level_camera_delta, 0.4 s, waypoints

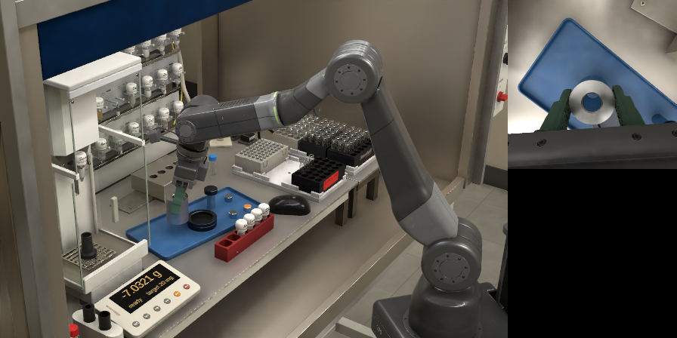R -161 940 1661, -26 97 1, 5 0 100, 50. Camera 1015, 1 46 89, 100 -1 0

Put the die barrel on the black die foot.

R552498526500500500490
